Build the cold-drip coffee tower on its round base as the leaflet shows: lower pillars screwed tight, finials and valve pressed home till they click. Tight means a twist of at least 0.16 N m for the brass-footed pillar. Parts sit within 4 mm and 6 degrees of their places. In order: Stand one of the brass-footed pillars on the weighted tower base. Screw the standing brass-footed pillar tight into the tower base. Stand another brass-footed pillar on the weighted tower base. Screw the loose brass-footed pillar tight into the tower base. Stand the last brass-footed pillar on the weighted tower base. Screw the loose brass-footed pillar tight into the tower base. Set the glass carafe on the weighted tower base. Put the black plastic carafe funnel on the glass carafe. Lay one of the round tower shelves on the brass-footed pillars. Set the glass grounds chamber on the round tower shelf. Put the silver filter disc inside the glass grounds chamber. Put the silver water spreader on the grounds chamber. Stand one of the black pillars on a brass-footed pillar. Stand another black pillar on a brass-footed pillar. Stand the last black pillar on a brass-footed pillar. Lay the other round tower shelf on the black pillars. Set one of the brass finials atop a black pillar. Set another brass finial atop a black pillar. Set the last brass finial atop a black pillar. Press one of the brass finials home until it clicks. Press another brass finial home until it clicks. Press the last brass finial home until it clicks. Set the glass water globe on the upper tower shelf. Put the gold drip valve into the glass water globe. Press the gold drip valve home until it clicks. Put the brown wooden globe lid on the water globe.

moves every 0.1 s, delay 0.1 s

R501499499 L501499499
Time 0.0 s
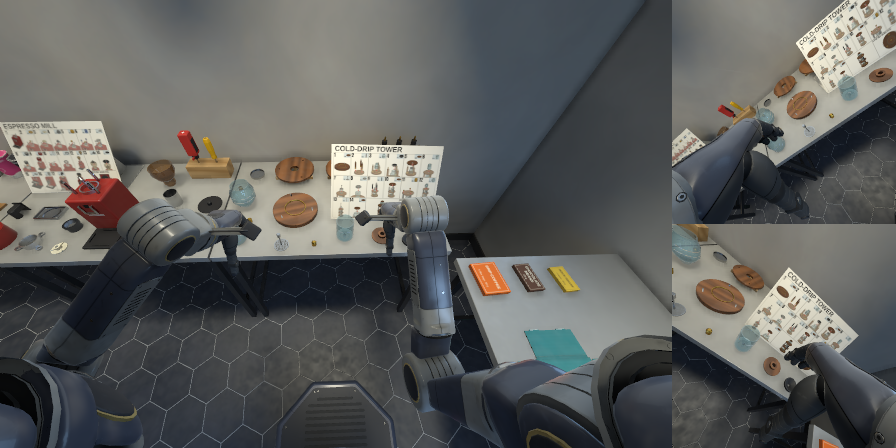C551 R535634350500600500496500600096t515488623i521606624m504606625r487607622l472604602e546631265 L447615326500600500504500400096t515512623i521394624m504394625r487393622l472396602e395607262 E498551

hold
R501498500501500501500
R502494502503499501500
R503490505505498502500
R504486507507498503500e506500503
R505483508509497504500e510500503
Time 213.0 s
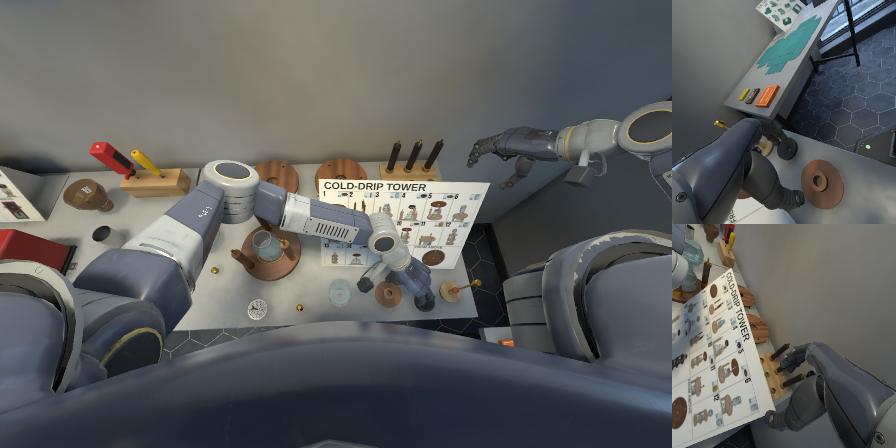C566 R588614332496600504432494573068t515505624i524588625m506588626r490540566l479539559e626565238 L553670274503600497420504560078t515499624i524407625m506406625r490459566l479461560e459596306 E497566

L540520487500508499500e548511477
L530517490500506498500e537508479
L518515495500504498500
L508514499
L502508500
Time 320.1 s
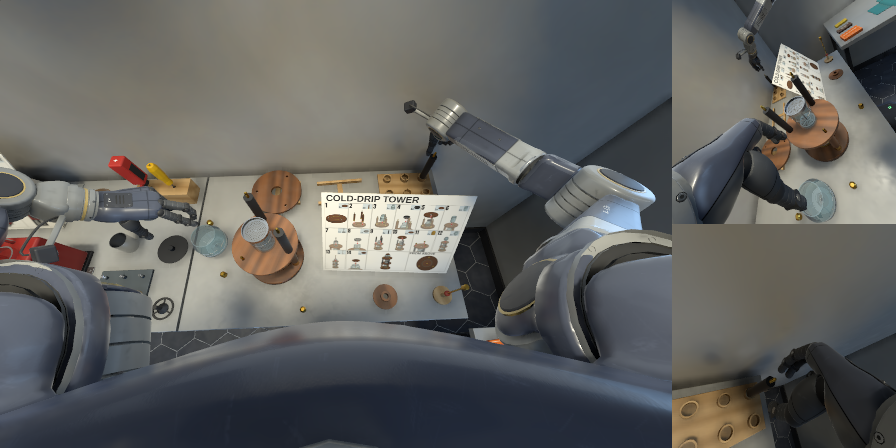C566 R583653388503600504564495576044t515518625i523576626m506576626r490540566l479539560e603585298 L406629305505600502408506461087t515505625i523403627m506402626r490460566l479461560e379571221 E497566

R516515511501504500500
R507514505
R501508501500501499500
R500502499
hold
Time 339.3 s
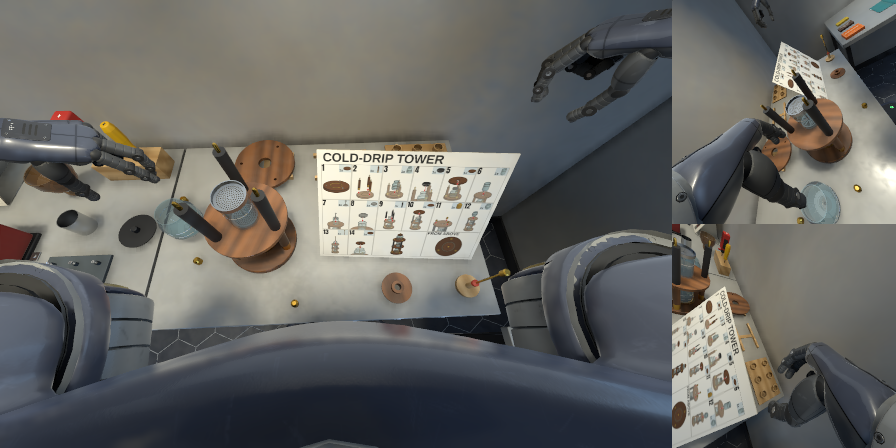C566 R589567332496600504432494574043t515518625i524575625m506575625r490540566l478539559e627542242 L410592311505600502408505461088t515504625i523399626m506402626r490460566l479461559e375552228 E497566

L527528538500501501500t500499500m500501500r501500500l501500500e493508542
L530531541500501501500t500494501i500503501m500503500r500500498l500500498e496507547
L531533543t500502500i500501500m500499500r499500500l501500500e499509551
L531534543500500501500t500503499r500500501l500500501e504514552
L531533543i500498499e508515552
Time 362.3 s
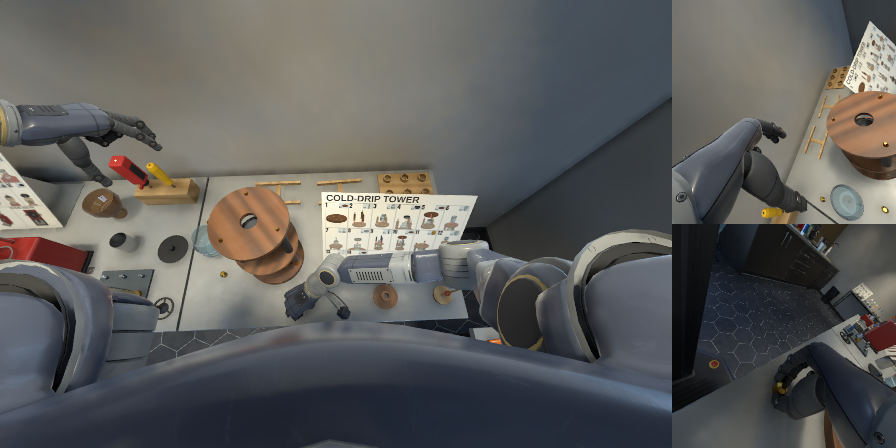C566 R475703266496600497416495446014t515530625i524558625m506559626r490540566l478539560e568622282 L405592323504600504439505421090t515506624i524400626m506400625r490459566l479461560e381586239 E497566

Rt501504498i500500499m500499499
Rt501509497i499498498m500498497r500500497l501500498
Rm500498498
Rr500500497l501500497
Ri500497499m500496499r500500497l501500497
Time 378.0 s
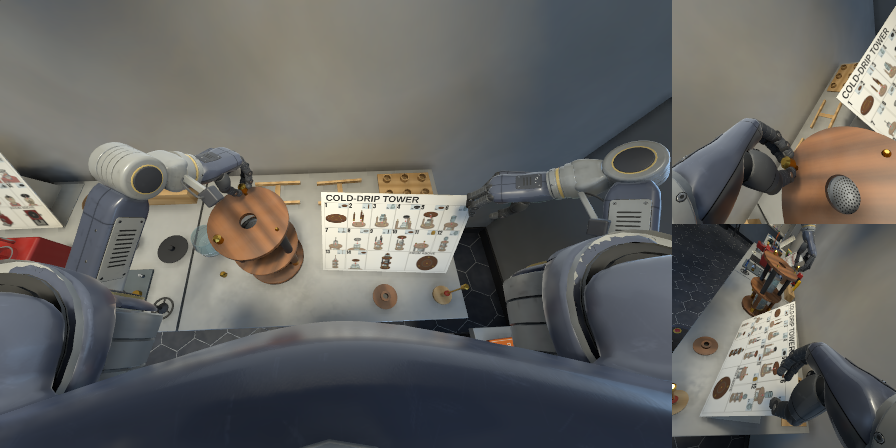C566 R589629315495600502405495529033t515523624i524570625m507570625r490540566l478539559e608605240 L446622328502600505454505411012t516468624i524442626m506440625r490457557l478459552e396609245 E497566

L499501499
L498503499
L498504499
L499505499
L500506499
L500506499
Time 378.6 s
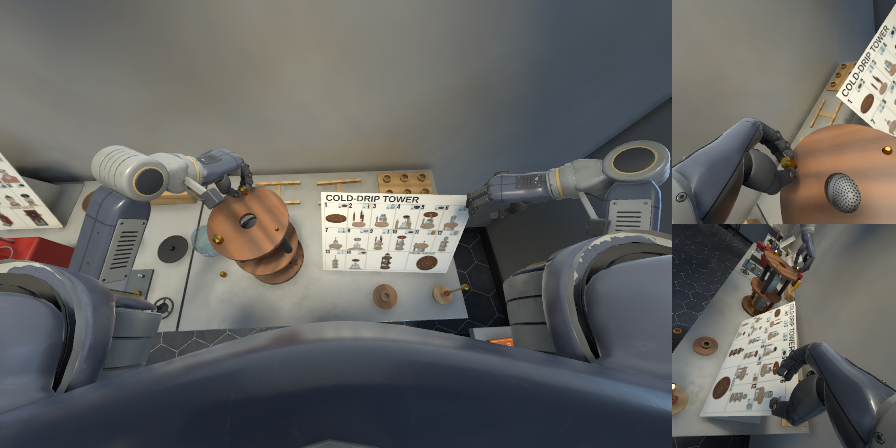C566 R589629315495600502405495529033t515523624i524570625m507570625r490540566l478539559e608605240 L445624328502600505454505411012t516468624i524442626m506440625r490457557l478459552e398610243 E497566

L499506499
L499505499
hold
hold
Lt500495499i499504499
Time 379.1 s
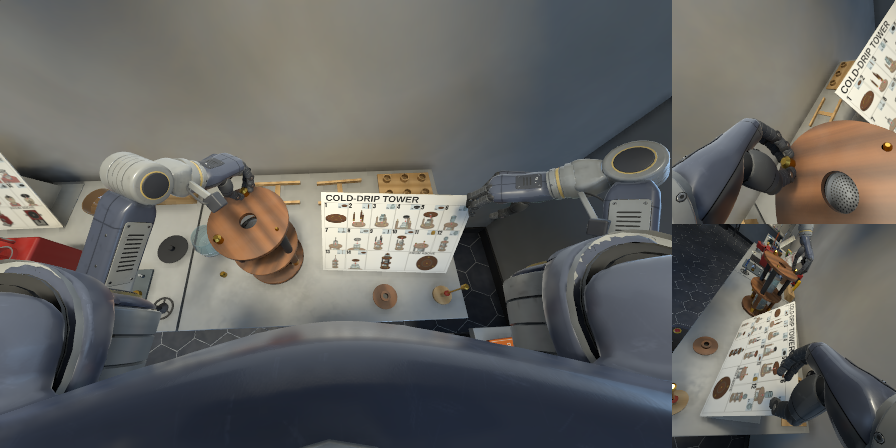C566 R589629315495600502405495529033t515523624i524570625m507570625r490540566l478539559e608605240 L445627328502600505454505411012t516468624i524441626m506440625r490457557l478459552e399611242 E497566

Lt500498500i500501500m500501500
Lt500501500i500499500m500499500
Lt500502500i500498500m500497500
Lt500503500i500496500m500496500
Lt500504500i500495500m500495500
Lt500508500i500489500m500491500r500500502l501501502
Li500491500m500493500r500503504l501502503
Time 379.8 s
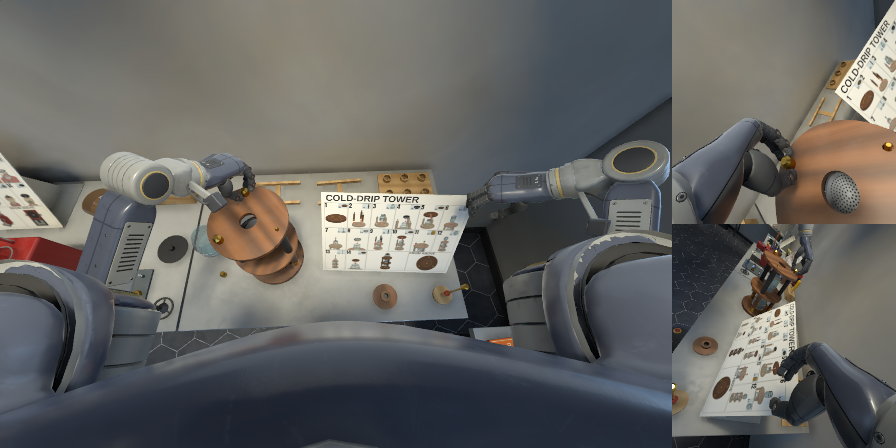C566 R589629315495600502405495529033t515523624i524570625m507570625r490540566l478539559e608605240 L445627328502600505454505411023t515473625i524435626m506434625r490457558l478459553e399611242 E497566

Lt500506499r500503504l501503503
Lt500504499r500501503l500501505
Lt500501500i499500500r500500502l500499503
Lt500499500r500500502l500499503
Lr500500502
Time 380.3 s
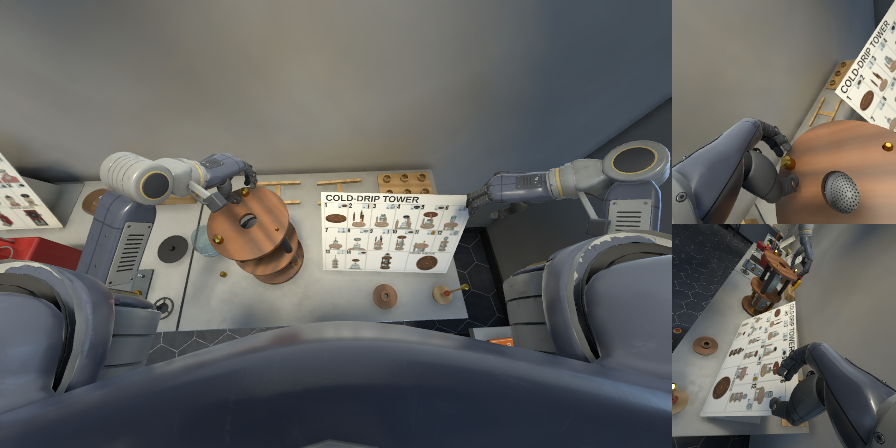C566 R589629315495600502405495529033t515523624i524570625m507570625r490540566l478539559e608605240 L445627328502600505454505411034t515479624i524429626m506430625r490460562l478461558e399611242 E497566

Lr500500502
Lr500500502
Lr500500502
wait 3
L500500498
L499500498
hold
hold
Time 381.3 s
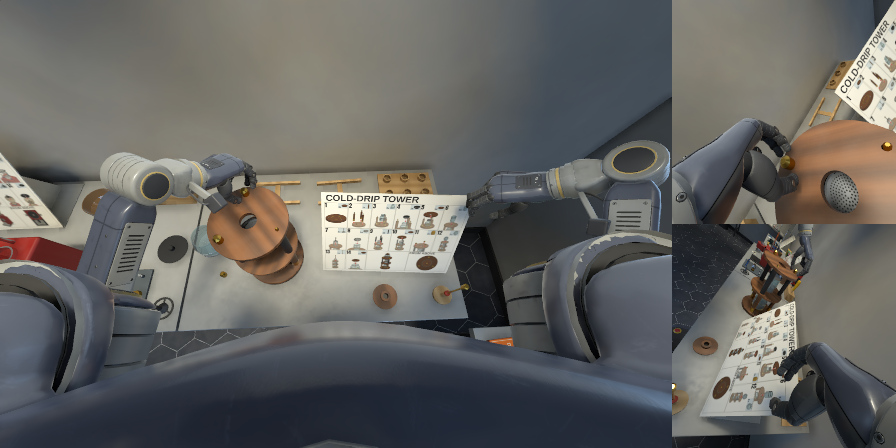C566 R589629315495600502405495529033t515523624i524570625m507570625r490540566l478539559e608605240 L445627328502600505454505411033t515477624i523429626m506430625r490460566l478461559e399611241 E497566

hold
L500490499t500501500i500499499m500498500
L499481499
L494479500500501500500i500499500
L487483503500504500500
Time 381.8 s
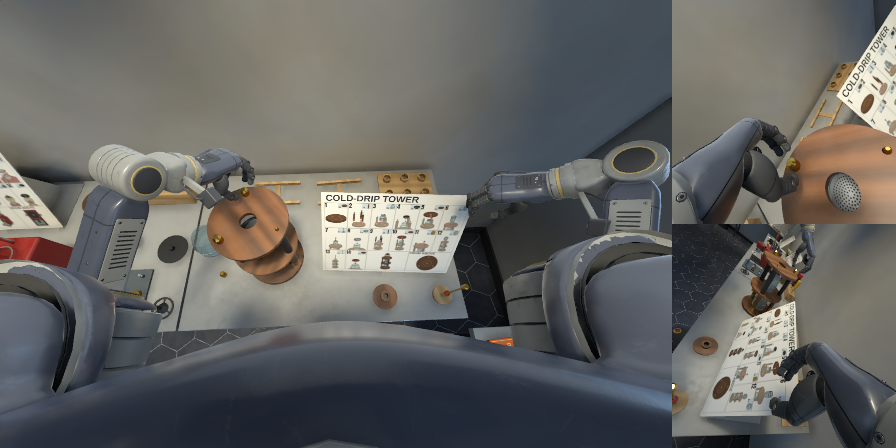C566 R589629315495600502405495529033t515523624i524570625m507570625r490540566l478539559e608605240 L444621328502600505453505412035t515478624i523428625m506428625r490460566l478461559e396609245 E497566

L473488506500509500500
L459492508500514500500
L449499506500519500500
L444506501500523500500
L448514492500525500500
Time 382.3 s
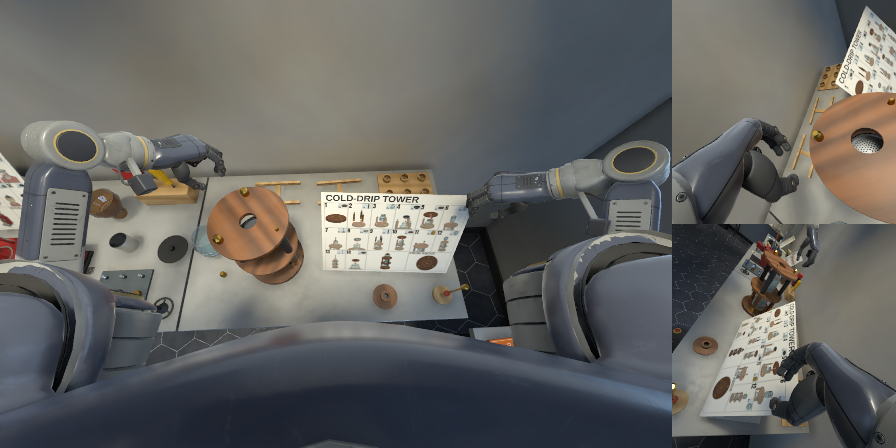C566 R589629315495600502405495529033t515523624i524570625m507570625r490540566l478539559e608605240 L422619331503600503430505429035t515478624i523428626m506428625r490460566l478461559e389601244 E497566

L456521483501526500500e495493493
L467531472501525500500e499498488
L476538464500524501500
L485543460500522501500
L493546461500519500500
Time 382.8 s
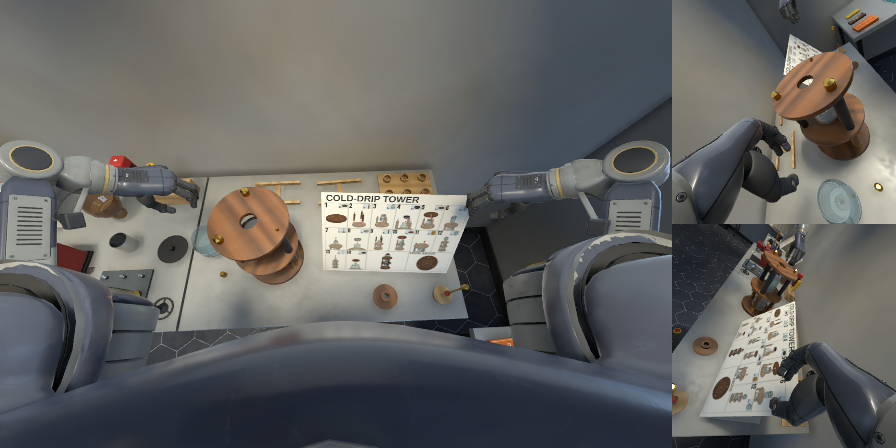C566 R589629315495600502405495529033t515523624i524570625m507570625r490540566l478539559e609605240 L405636316505600502406506467035t515478624i523428626m506428625r490460566l478461559e390602237 E497566

L498549464500515500500e514513482
L501551467499513501500e514511483
L502553470499511501500e515512486
L503554474500509500500e516513490
L503556480500506500500e515512496
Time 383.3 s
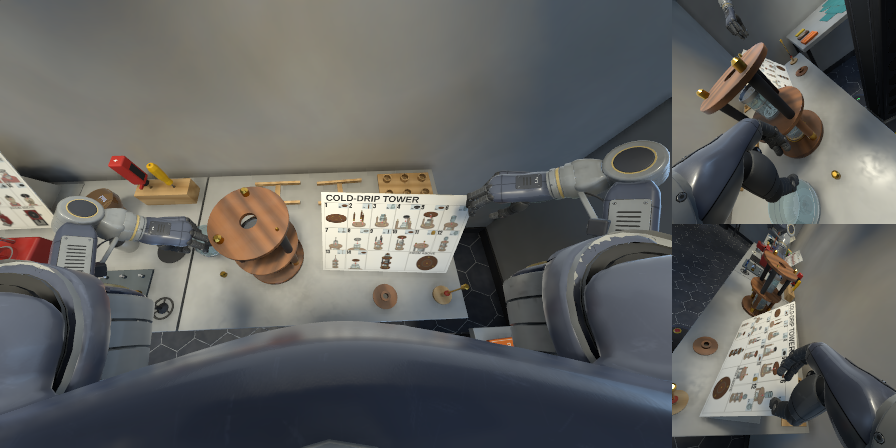C566 R589629315495600502405495529033t515523624i524570625m507570625r490540566l478539559e608605240 L405662300505600501401505488035t515478624i523428626m506428625r490460566l478461559e397608229 E497566

L503557484500505501500e512511502
L502553489e509510507
L501546493500502500500
L500536496
L500525498
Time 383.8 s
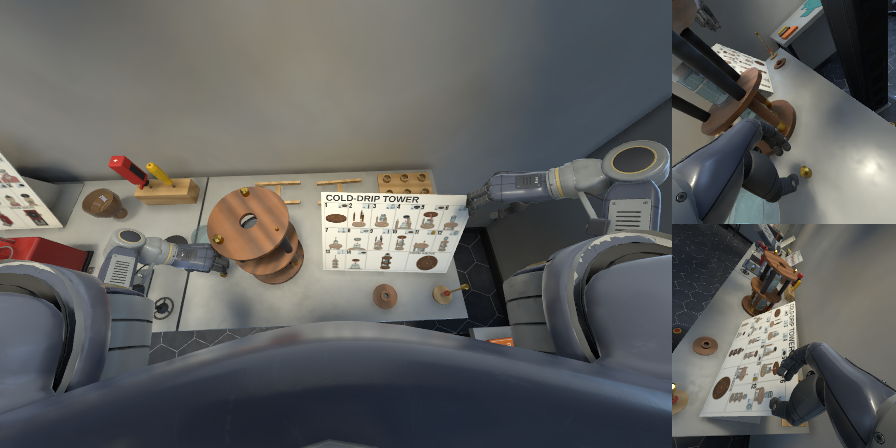C566 R589629315495600502405495529033t515523624i524570625m507570625r490540566l478539559e608605240 L407690294506600500400506495035t515478624i523428626m506428625r490460566l478461559e403614231 E497566

L500513499
hold
hold
hold
hold
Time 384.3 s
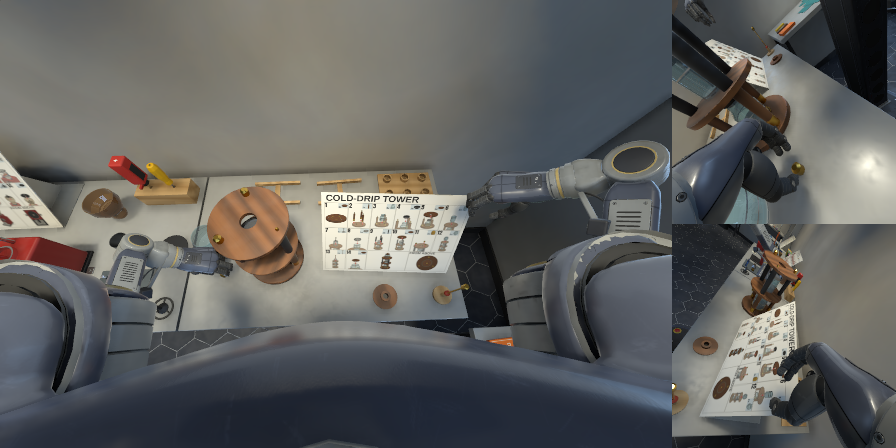C566 R589629315495600502405495529033t515523624i524570625m507570625r490540566l478539559e608605240 L406695294505600500400505495035t515478624i523428626m506428625r490460566l478461559e404615234 E497566

hold
L500502500
L500506500
L501512500
L500515500
L500515499
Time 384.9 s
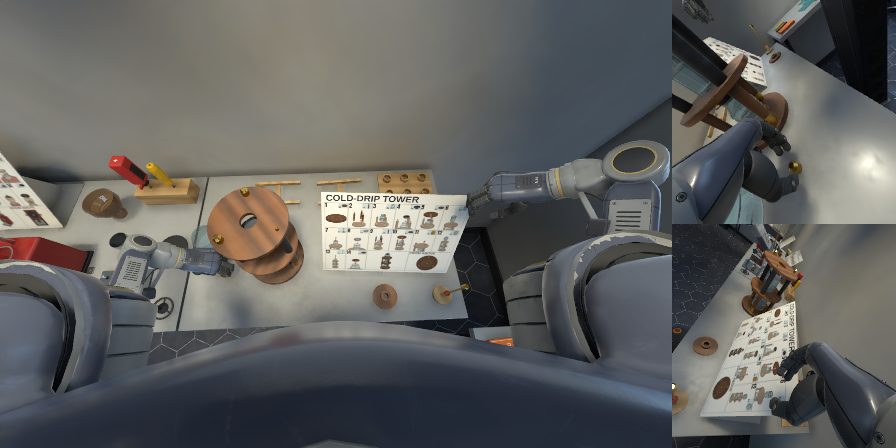C566 R589629315495600502405495529033t515523624i524570625m507570625r490540566l478539559e608605240 L406699294505600500400505495035t515478624i523428626m506428625r490460566l478461559e405615235 E497566

L500512499
L501507499
hold
L500500499
hold
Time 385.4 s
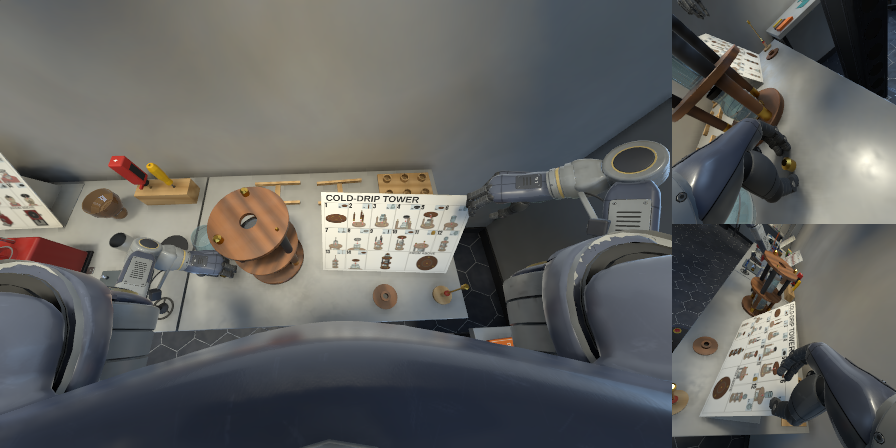C566 R589629315495600502405495529033t515523624i524570625m507570625r490540566l478539559e608605240 L407704294505600500400505495035t515479624i523428626m506428625r490460566l478461559e405616238 E497566

Lt500497501i500505500m500504500
Lt500496500m500505500
Lt500495500i500506500m500505500
L500500499500500500500t500494500i500506500m500505500
Li500506500m500505500
Lt500496500i500506500m500505500
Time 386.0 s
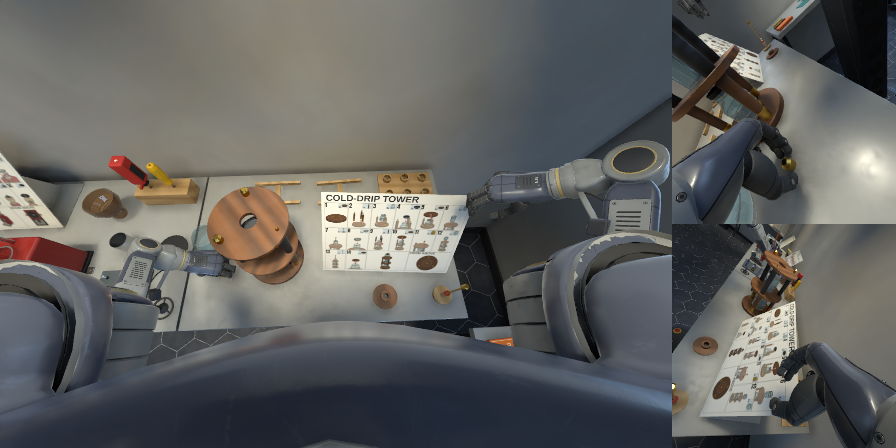C566 R589629315495600502405495529033t515523624i524570625m507570625r490540566l478539559e608605240 L406703294505600500400505495024t515474624i523436626m506434625r490460566l478461559e405616238 E497566

Lt500495500i500506500m500505500
Lt500495500i500506500m500505500
Lt500495500i500506500m500505500
Lt500499500i500501500m500505500
Li500501499m500505500
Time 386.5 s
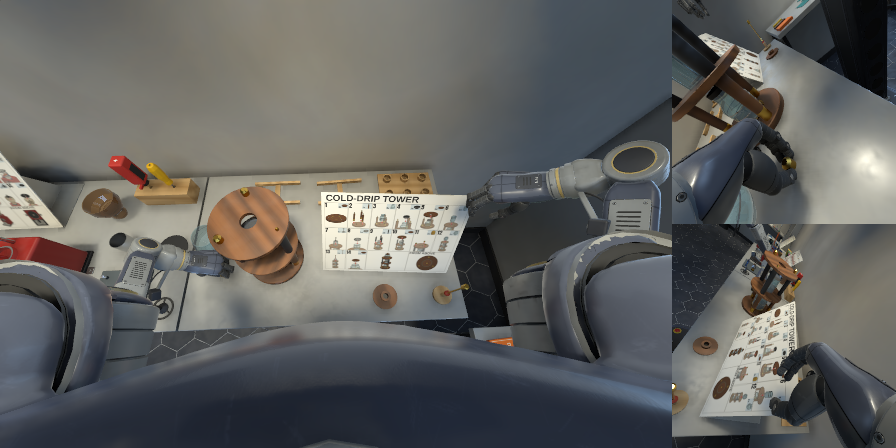C566 R589629315495600502405495529033t515523624i524570625m507570625r490540566l478539559e608605240 L406703294505600500400505495013t515470625i524442627m506441626r490460566l478461559e405616238 E497566

Lt500494498i499505498m500501499
Lt500489497i499507498m500502498r500500498l500500498
Lt500491498i499506499m500501499r500500497l501500497
Lm500502499
Lr500500497l501499498
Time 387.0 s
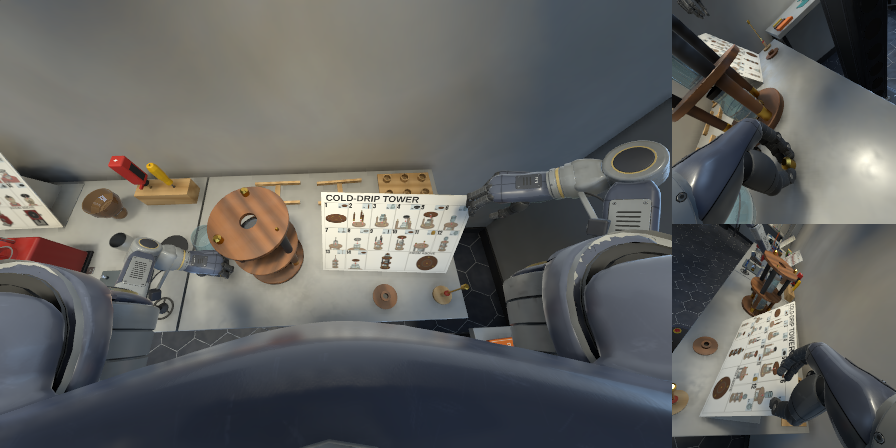C566 R589629315495600502405495529033t515523624i524570625m507570625r490540566l478539559e608605240 L406703294505600500400505495012t515469625i524443626m506442626r490460564l479461557e405616238 E497566

Ll500499498
hold
Lt502492498r500499498l500499498
hold
Lr500499498
L500500500i499506498
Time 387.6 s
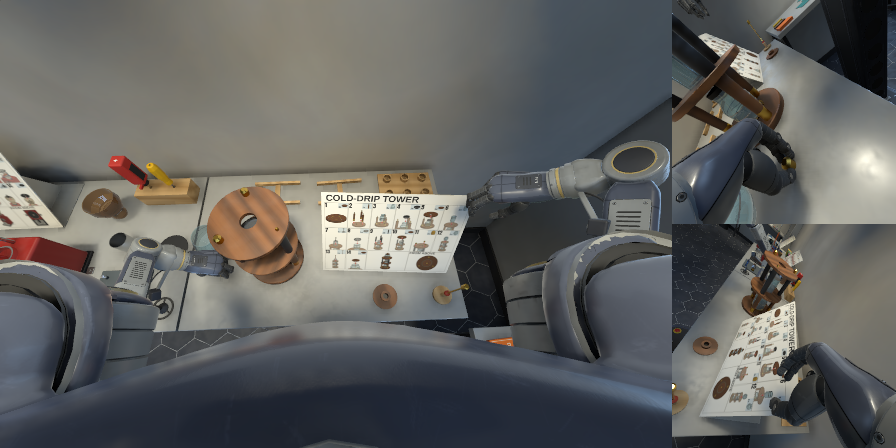C566 R589629315495600502405495529033t515523624i524570625m507570625r490540566l478539559e608605240 L406703294505600500400505495012t515469625i524443626m506442625r490459560l479459554e405616238 E497566

Lm500503499r500499499
hold
Ll500500499
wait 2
Le494495501
Le486489501
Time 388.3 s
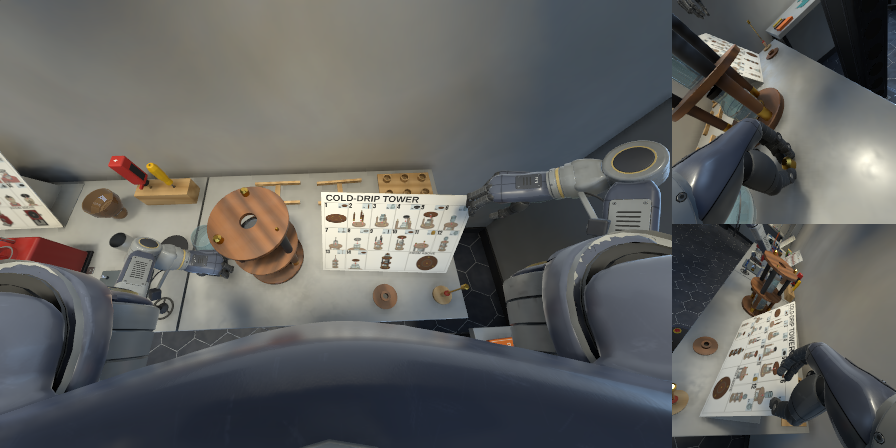C566 R589630315495600502405495529033t515523624i524570625m507570625r490540566l478539559e608605240 L406704295505600500400505495011t515469625i525443626m506442625r490458559l478459553e404615238 E497566

Le482486502
L500500499e481485503
Lt501491498m500503498r499500499e482484505
Li498506498e483484507
Le484484509
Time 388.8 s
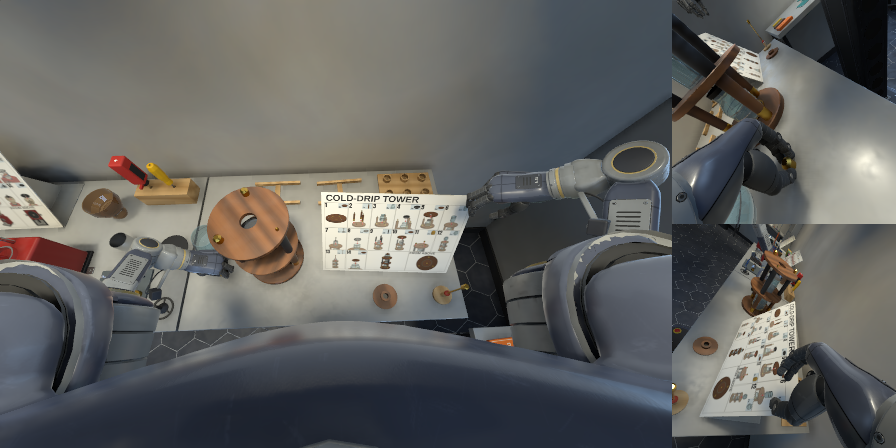C566 R589629315495600502405495529033t515523624i524570625m507570625r490540566l478539559e608605240 L407704295505600500400505495011t515469625i525443626m506442625r490458558l478459553e394607240 E497566

Lt502490498e485484510
L500499499e487485510
L500492499
L500482499
L501469499
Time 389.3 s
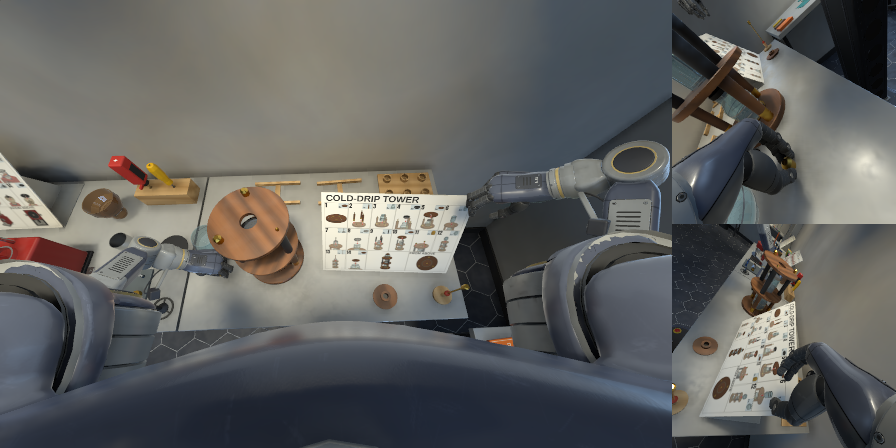C566 R589629315495600502405495529033t515523624i524570625m507570625r490540566l478539559e609605240 L407700294505600500400505495011t516469625i524443626m506443625r489458558l478459553e388599241 E497566

L500458499
L500449499e484470483
L500442499e482462484
L501439498e483459486
L503439497e488462485
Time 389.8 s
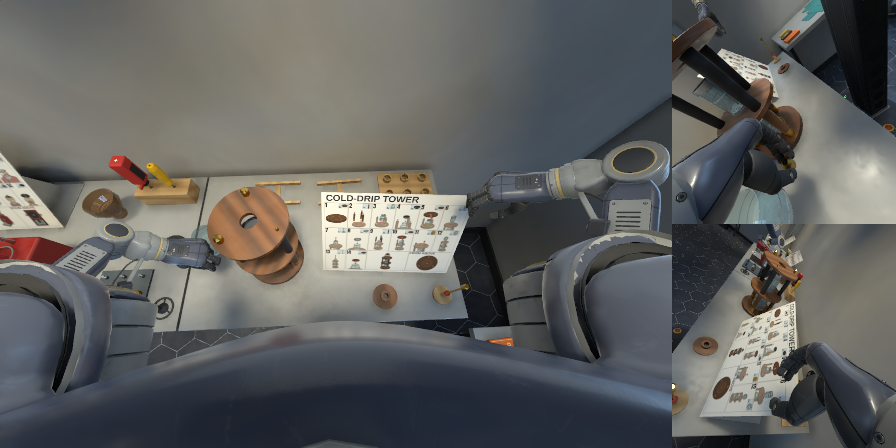C566 R589629315495600502405495529033t515523624i524570625m507570625r490540566l478539559e609605240 L407672294505600501400505495011t516469625i524443626m506443625r489458558l478459553e379582232 E497566

L508440492e493465481
L513442487e496464478
L519446481e500466475
L525449478e504469472
L531454476e506469475
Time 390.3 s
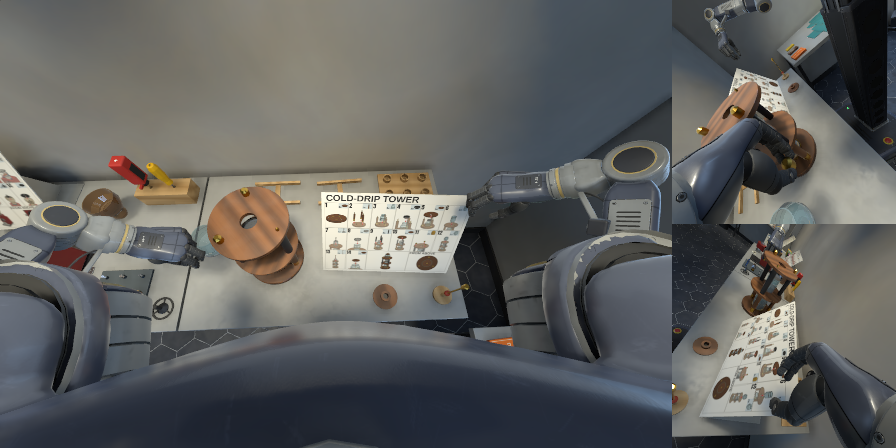C566 R589629315495600502405495529033t515523624i524570625m507570625r490540566l478539559e609605240 L415641287505600501400505495011t516469625i524443626m506443625r489458558l478459553e378563219 E497566

L537458475e505451484
L543462478e504443495
L547465484t501490497m500502499r500499499l500500499e505453502
L550471494e501470515
L552477505e493483530
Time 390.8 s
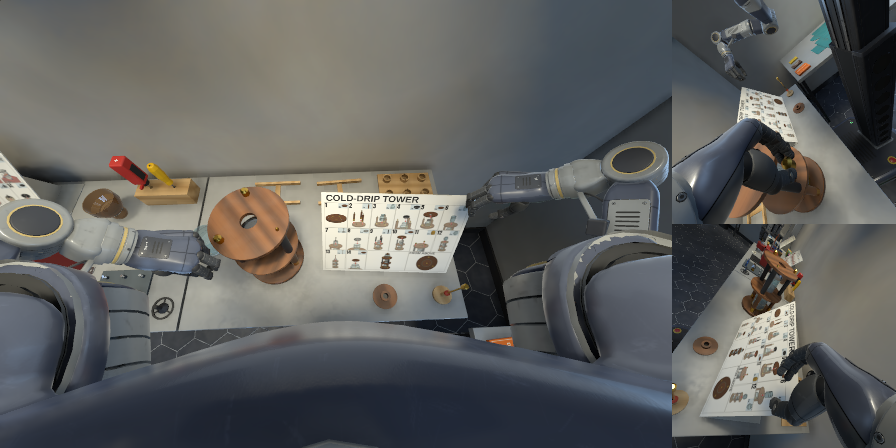C566 R589629316495600502405495529033t515523624i524570625m507570625r490540566l478539559e608605240 L439621278504600500400504495011t516469625i524443626m506442625r490458557l478459552e380538218 E497566

L550483519e487492554
L546489532e486501572
L540495541
L535500545
L527505540e508506563
